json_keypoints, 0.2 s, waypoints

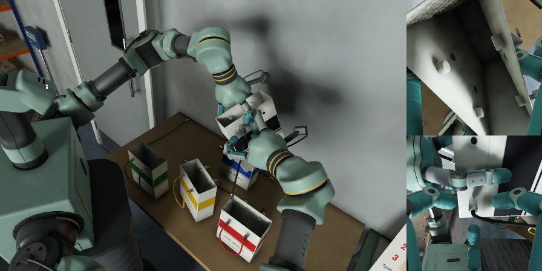R 518 -63 1365, 0 96 -27, -8 -27 -96, 47, tips 0 -32 133, 28 16 133, -28 15 133. L 561 2 1335, 42 -19 -89, 6 -97 24, 64, tips 0 50 146, 30 -18 145, -27 -21 145. Base. Camera 224 -480 1801, 29 67 -68, 94 -35 6
{"right": {"points": [517.2, -178.4, 1397.6, 520.5, -53.7, 1397.3, 515.0, -72.0, 1332.6], "thumb": [0.0, -31.7, 133.0], "index": [27.7, 15.9, 132.8], "middle": [-27.5, 15.4, 132.8]}, "left": {"points": [511.0, 24.8, 1441.7, 563.9, -38.9, 1345.3, 558.8, 42.5, 1325.3], "thumb": [0.0, 49.8, 146.2], "index": [30.4, -18.3, 145.5], "middle": [-27.1, -21.5, 145.5]}, "base": [0.0, 0.0, 0.000]}

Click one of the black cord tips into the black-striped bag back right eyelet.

{"right": {"points": [518.8, -198.8, 1393.2, 525.1, -74.4, 1386.9, 515.0, -95.8, 1322.9], "thumb": [0.0, -31.6, 133.5], "index": [28.0, 16.0, 132.5], "middle": [-28.4, 15.6, 132.5]}, "left": {"points": [511.4, 24.2, 1442.8, 564.0, -31.7, 1344.3, 559.1, 35.4, 1327.9], "thumb": [0.0, 37.2, 145.4], "index": [31.3, -11.0, 144.9], "middle": [-28.1, -14.9, 145.1]}, "base": [0.0, 0.3, 0.000]}
